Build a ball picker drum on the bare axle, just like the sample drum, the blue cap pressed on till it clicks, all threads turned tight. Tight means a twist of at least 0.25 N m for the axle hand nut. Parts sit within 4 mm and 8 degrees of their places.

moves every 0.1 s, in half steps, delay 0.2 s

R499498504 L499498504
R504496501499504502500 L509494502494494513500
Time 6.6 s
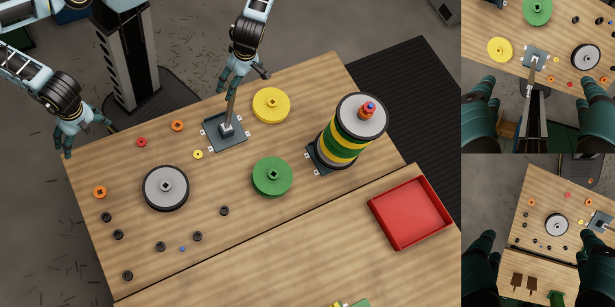C567 R435770368500600500569500573112t519434631i519566631m481566631r481434631e373722413 L537779419500600500431500427112t519566631i519434631m481434631r481566631e552733494

R511492496498510506500 L521486500483484533500
R518488489495524509500 L543478500469468560500
R524486481493538508500 L563474504457452584500
R528486471492554501500 L573476513451440600500
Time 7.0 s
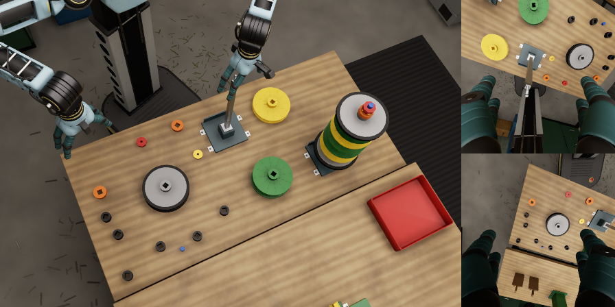C567 R435769367498600499572502569112t519434631i519566631m481566631r481434631e375724411 L538777419486599493437486423112t519566631i519434631m481434631r481566631e556735498

R527490463491566492500 L571482524450432610500
R525494453490574484500 L560484538453428613500
R523500449493578478500 L543482548460428614500
R524502444492578472500 L531476556470428614500
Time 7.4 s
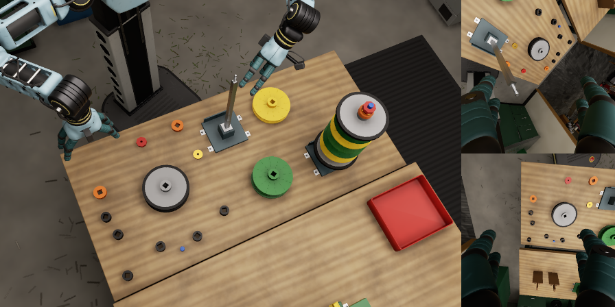C567 R440767361499600496591503542112t519434631i519566631m481566631r481434631e379734404 L549773420445571457488442419112t519566631i519434631m481434631r481566631e567750518

R527504444496578468500 L523470562480430618500
R533504444496576465500 L522464564488434621500
R534502445499574462500 L522458564497438624500
R536502446501572462500 L524456561502444626500
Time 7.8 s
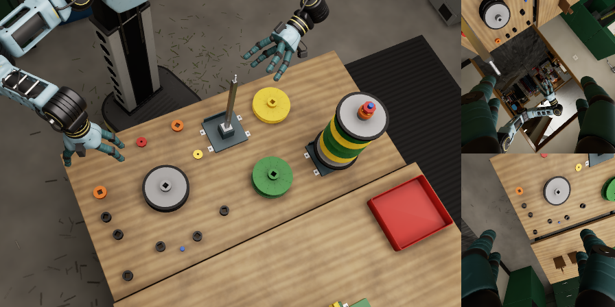C567 R445768351512599491599488500112t519434631i519566631m481566631r481434631e382739402 L553768428438525426555446436112t519566631i519434631m481434631r481566631e567766542

R536500449504568459500 L529456559508450628500
R536500452507564458500 L534462553511454631500
R536500455510562458500 L539468550514458634500
R538498459512560458500 L543476545516460638500
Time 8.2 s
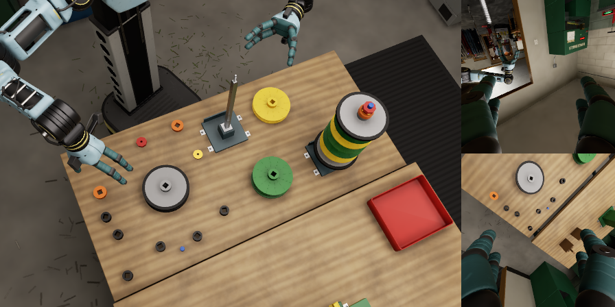C567 R451768342529595485587468462112t519434631i519566631m481566631r481434631e384742401 L558760436459491409591501458112t519566631i519434631m481434631r481566631e562772560

R538498462515558458500 L549486542518464639500
R537498466517554456500 L550496537518466639500
R536500470519552456500 L550506537518468639500
R533500473522550456500 L547512535515470639500
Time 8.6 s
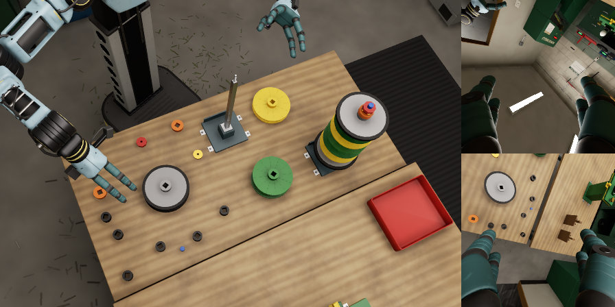C567 R457768336544588481561455435112t519434631i519566631m481566631r481434631e385745400 L567757443491481402570569481112t519566631i519434631m481434631r481566631e557772572

R532498478525548456500 L541518535515472639500
R528500482528544458500 L537522534512472637500
R526500485531542458500 L531524535509474634500
R522502487532540459500 L525522535507474630500
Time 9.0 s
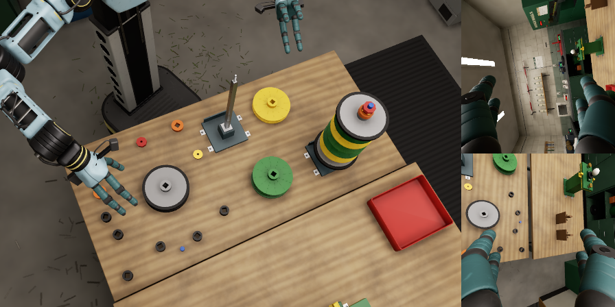C567 R463768331559578478529455416112t519434631i519566631m481566631r481434631e385747400 L575759448518495402503600496112t519566631i519434631m481434631r481566631e554771577

R519502490532538459500 L520518535504474627500
R512502492534536461500 L511512536504474625500
R507502492535536459500 L503508537501476622500
R501502493537536460500 L493502536500476619500
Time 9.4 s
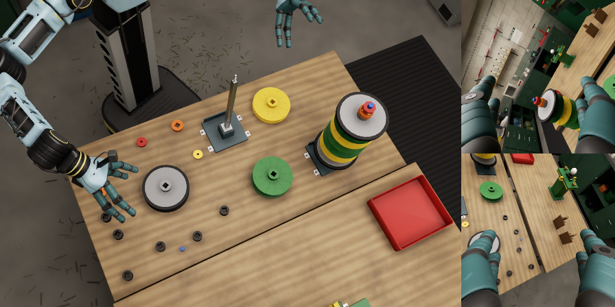C567 R467768329570568478501468405112t519434631i519566631m481566631r481434631e384750401 L579763453528516405437577495112t519566631i519434631m481434631r481566631e553772579

R495502493538534462500 L484498537500478616500
R491502495534530466500 L481494534501482603500e502498501
R491502495526524473500 L480494530500486582500
R493500499518516482500 L485494521501492554500
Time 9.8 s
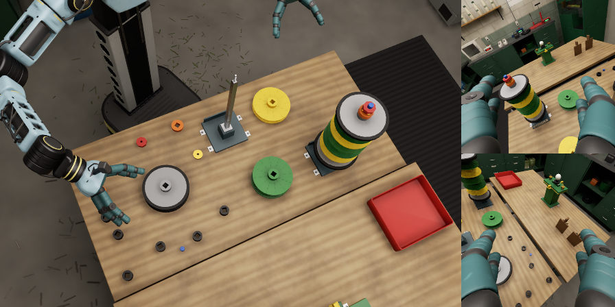C567 R467769327579556476478490403112t519434631i519566631m481566631r481434631e384756403 L577764458523534409404523485112t519566631i519434631m481434631r481566631e552772579

hold
R497500503 L496498507501498511500
hold
hold
